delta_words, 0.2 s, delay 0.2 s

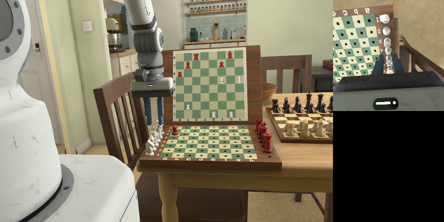R -49 235 742, 0 100 0, -99 0 17, 23. Base. Camera 1075, -2 27 96, 100 7 0

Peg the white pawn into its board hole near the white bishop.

R down 38 tipaway 0
